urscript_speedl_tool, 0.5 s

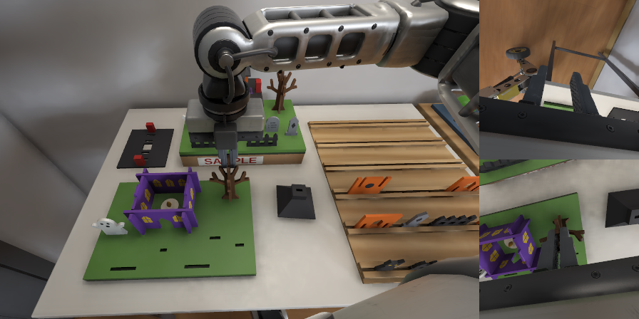R -20 315 261, 0 100 0, 100 0 3, 5. L -468 271 84, 0 100 0, -4 0 100, 34. Base. Head -17 50. Camera 438, 0 77 64, 100 0 0

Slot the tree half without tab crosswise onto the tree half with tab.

speedl(in_tool([0.000, 0.000, 0.026, 0.00, 0.00, 0.00]), a=5) # right
rq_move(255) # right
speedl(in_tool([0.000, 0.000, 0.000, 0.00, 0.00, 0.00]), a=5) # left
rq_move(176) # left
set_base([0.000, 0.000, 0.000])
set_head([0.00, 0.00])
